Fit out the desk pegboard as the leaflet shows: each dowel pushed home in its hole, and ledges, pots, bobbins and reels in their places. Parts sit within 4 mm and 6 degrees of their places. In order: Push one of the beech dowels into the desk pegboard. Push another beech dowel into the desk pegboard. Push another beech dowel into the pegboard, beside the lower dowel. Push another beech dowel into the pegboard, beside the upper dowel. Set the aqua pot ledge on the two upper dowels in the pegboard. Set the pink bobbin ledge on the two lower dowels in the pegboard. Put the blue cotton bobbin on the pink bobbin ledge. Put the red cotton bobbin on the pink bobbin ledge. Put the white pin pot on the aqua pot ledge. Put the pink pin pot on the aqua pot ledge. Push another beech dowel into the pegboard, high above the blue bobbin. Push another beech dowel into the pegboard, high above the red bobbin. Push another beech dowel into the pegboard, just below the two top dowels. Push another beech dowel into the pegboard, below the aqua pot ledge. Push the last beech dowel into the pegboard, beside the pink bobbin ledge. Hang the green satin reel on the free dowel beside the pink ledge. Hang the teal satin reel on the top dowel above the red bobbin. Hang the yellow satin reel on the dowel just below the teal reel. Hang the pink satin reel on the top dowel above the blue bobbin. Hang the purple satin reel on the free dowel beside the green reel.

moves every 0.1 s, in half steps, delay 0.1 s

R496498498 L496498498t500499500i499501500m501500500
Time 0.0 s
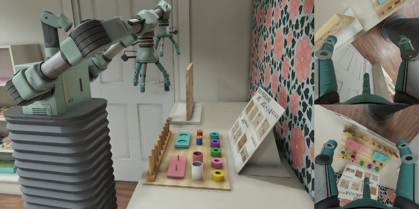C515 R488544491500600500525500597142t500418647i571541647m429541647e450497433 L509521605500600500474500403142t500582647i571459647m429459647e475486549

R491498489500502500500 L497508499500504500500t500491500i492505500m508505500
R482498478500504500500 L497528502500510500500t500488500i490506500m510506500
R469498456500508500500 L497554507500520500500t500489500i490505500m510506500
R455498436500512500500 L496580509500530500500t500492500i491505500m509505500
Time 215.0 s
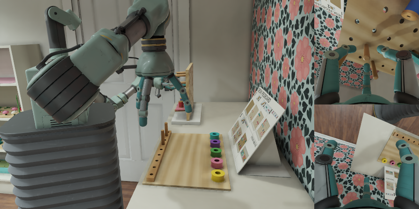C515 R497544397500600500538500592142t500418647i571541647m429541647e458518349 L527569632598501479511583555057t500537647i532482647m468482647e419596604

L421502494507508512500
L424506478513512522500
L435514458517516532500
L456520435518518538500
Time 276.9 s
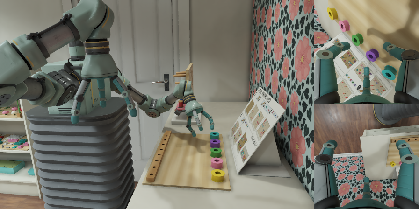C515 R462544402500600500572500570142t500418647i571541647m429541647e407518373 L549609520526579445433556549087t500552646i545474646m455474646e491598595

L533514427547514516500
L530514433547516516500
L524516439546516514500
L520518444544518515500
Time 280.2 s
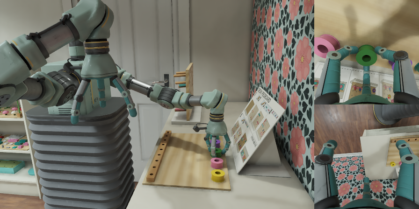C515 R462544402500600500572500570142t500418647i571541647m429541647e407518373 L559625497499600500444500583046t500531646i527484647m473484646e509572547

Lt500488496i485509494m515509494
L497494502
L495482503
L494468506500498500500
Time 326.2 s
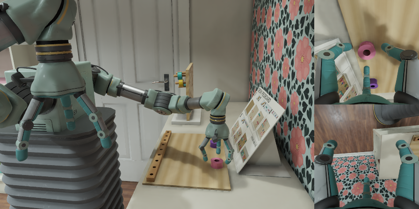C515 R453544358500600500572500570142t500418647i571541647m429541647e399518329 L554619473500600500402500482075t500545646i540477646m460477647e503573520

L498524504t500488500i490506500m510506500
L497516502t500499500i499501500m502501500
L497508502t500496499i494504498m507504498
L497500502t500497500i497502500m503502500
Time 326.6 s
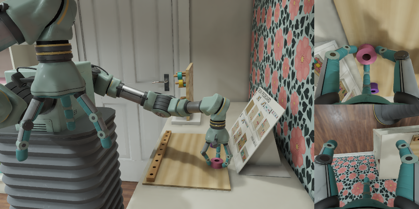C515 R453544358500600500572500570142t500418647i571541647m429541647e399518329 L554624473500600500402500482051t500532646i530483646m471483647e502575520

L496486505m504502500
L496468509499500498500t500501501i500500501m500500501
L493452523496500498500t500496499i494504498m507504498
L490440541494502494500t500490496i487507495m513507495
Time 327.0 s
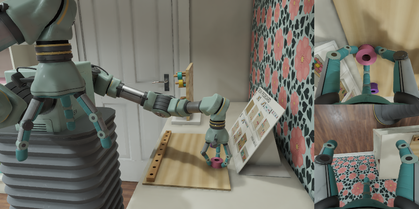C515 R453544358500600500572500570142t500418647i571541647m429541647e399518329 L554623474500600500402500482047t500531647i528484647m473484647e502575521

L485438565489504490500t500487495i484509493m516509493e496500582
L481440581486506485500i485508494m514508494
L478446595481508481500t500489496
L476450603478510476500
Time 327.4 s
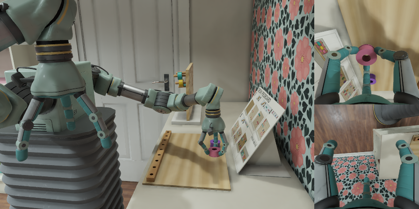C515 R453544358500600500572500570142t500418647i571541647m429541647e399518329 L553615480504600496401503483043t500529646i526485646m475485646e502574533

L473450614475512471500e443534637
L471450623473512467500e428538637
L470450632474514464500e413542634
L469452638475516462500e400540628
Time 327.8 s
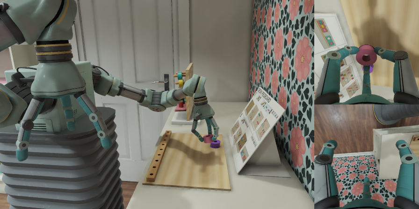C515 R453544358500600500572500570142t500418647i571541647m429541647e399518329 L550606499520596481402518488043t500529646i526485646m475485646e494579556

L468454641476516461500e390536620
L466458642481516460500e385534607
L466460637483514461500e383530592
L465462636488512461500e382530576
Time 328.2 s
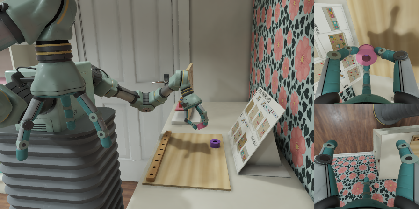C515 R453544358500600500572500570142t500418647i571541647m429541647e399518329 L545598521537586465407537493043t500529646i526485646m475485646e476585577

L463462632491512461500e385530560
L461464633492510460500e389534544
L457464634495510461500e394538529
L453464636497508460500e404540516
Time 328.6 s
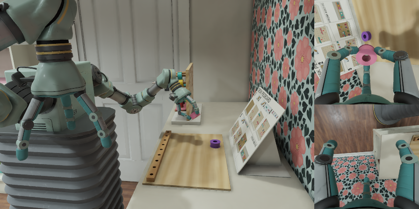C515 R453544358500600500572500570142t500418647i571541647m429541647e399518329 L540592542552574457417556496043t500529646i526485646m475485646e457590589

L450462635500506461500e413540503
L449462636501502460500e425538496
L446462635501500460500e437536489
L445462634503498458500e450532486
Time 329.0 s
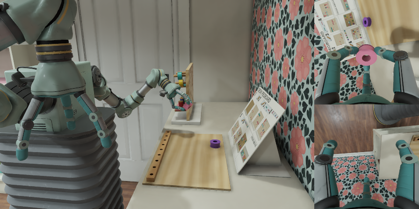C515 R453544358500600500572500570142t500418647i571541647m429541647e399518329 L534586564565560453432573497043t500529646i526485646m475485646e442597591

L444460632504496460500e461526486
L444460632506494459500e471520487
L446460631506492459500e482516490
L447458632506490459500e492510491
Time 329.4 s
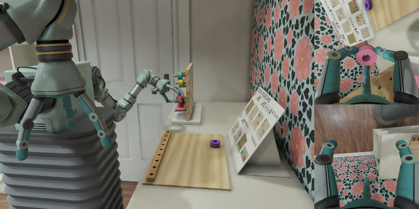C515 R453544358500600500572500570142t500418647i571541647m429541647e399518329 L525579586578544455450587498043t500529646i526485646m475485646e434601589

L451458632506486459500e504506495
L453454631506484459500e514500496
L460454631506480456500
L469452631506478456500i487509495m514508494
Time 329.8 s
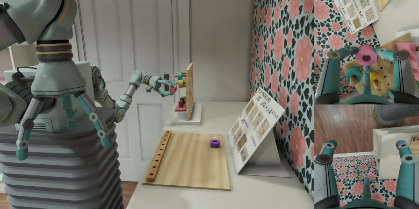C515 R453544358500600500572500570142t500418647i571541647m429541647e399518329 L518572608589526462472596498043t500529646i526485646m475485646e433602588

L480452629506478459500
L492450626505478462500e555462518
L505450621505482469500e557446529
L518452611507486477500e555432537
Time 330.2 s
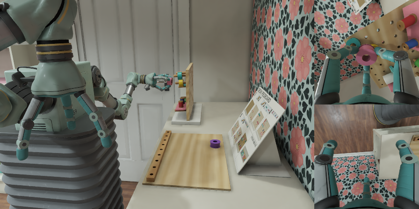C515 R453544358500600500572500570142t500418647i571541647m429541647e399518329 L515564630596505473495600499043t500529646i526485646m475485646e439599590

L524460591506490487500
L522466568506494494500
L515478540
hold
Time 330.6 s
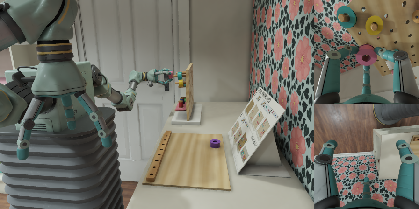C515 R453544358500600500572500570142t500418647i571541647m429541647e399518329 L518558646597495478506600502043t500529646i526485646m475485646e446588596

hold
hold
hold
hold
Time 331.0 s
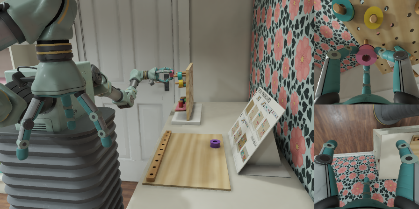C515 R453544358500600500572500570142t500418647i571541647m429541647e399518329 L519557648598495479505600503043t500529646i526485646m475485646e447585597

hold
L498496497
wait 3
L503496498
L508496498
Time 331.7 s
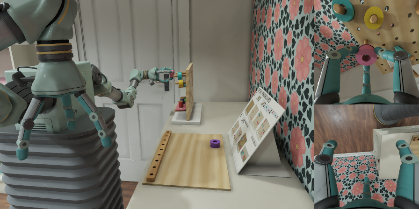C515 R453544358500600500572500570142t500418647i571541647m429541647e399518329 L519557648598495479505600503043t500529646i526485646m475485646e447585597

L515496498500502500500
L519496496
L526494493
L533494492
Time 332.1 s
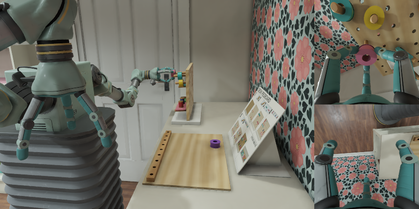C515 R453544358500600500572500570142t500418647i571541647m429541647e399518329 L522557648598495478505600503043t500529646i526485646m475485646e448585597

L539494491
L542494489
L544496488
L542496489
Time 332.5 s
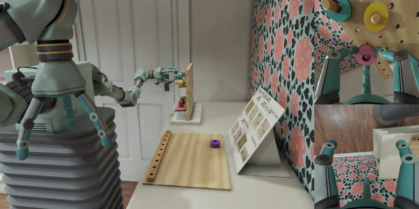C515 R453544358500600500572500570142t500418647i571541647m429541647e399518329 L529556646597496478505600503043t500529646i527485646m475485646e451583597

L534496491
L526498493
hold
L505498497
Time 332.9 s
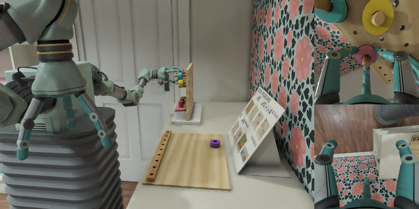C515 R453544358500600500572500570142t500418647i571541647m429541647e399518329 L535556645597496478505600503043t500529646i527485646m475485646e455582596

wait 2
Lt500492497i489506496m510506496
Lt500497499i496502499m504502499
Lt500501500i501500500m499500500
Lt500502500i502499500m498499500
Lt500503500i503498500m498498500
Lt500504500i503498500m497498500
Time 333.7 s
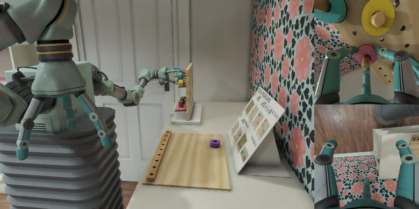C515 R453544358500600500572500570142t500418647i571541647m429541647e399518329 L535556645597496478505600503047t500532646i528485646m473485646e455582595

Lt500512500i510494500m489494500
Lt500518501i515491501m484491501
hold
Lt500508500m491495500
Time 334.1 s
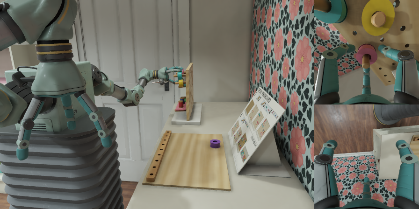C515 R453544358500600500572500570142t500418647i571541647m429541647e399518329 L535556645597496478505600503062t500540646i534481646m467481646e455582595

hold
hold
L495496499
L488498500
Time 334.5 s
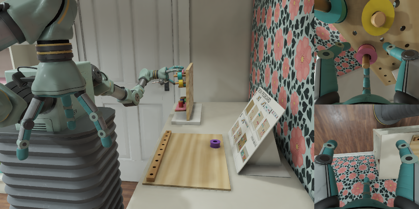C515 R453544358500600500572500570142t500418647i571541647m429541647e399518329 L535556645597496478505600503087t500551647i544475647m455474646e455582595

L478498502
L457500507501500497500
L437502508503500498500e476514503
L417510501508500498500
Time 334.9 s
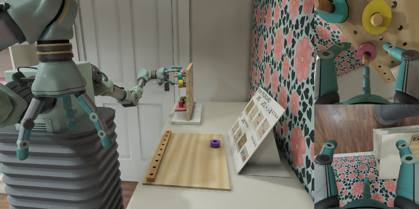C515 R453544358500600500572500570142t500418647i571541647m429541647e399518329 L533556645598495478505600503087t500552647i544475647m455474646e454583596

L406520487515500498500
L408536464521500497500
L420548441528500500500
L443556420529502506500
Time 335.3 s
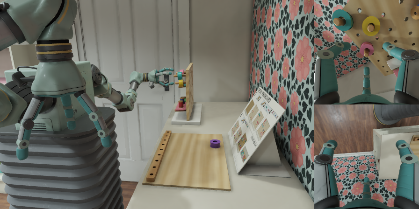C515 R453544358500600500572500570142t500418647i571541647m429541647e399518329 L517561643598496478507599511087t500552647i544475647m455474646e447590594

L464556410531502516500e465574446
L483556403530504526500e468560451
L498552401530504534500e471548459
L513550397527504537500e472540465
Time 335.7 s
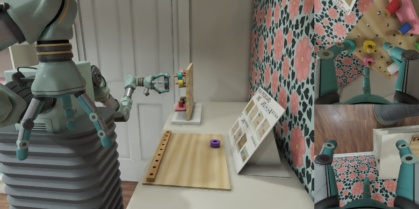C515 R453544358500600500572500570142t500418647i571541647m429541647e399518329 L512569631597506478500597526087t500552647i544475647m455474646e441602586

L520550394528506539500e475532471
L529550389526506540500e483526475
L536548385526508540500e489518481
L544546380525508538500e499512487
